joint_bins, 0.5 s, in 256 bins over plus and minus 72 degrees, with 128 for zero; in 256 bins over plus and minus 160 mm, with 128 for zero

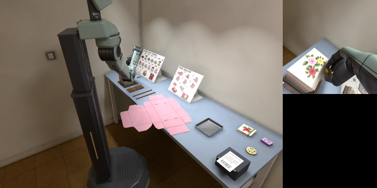R joints -68 39 79 27 -92 -41, 237 661 151, -1 0 -100, -44 90 0, 17, tips 19 37 148, 31 74 150, 8 73 149, -13 51 68. Torso joints 628. Base. Camera 137 -1033 824, 10 86 -50, 99 -15 -5

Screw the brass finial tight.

114 117 148 78 135 204 4 128 128 128 128 128 128 128 128 128 128 128 128 128 128 128 128
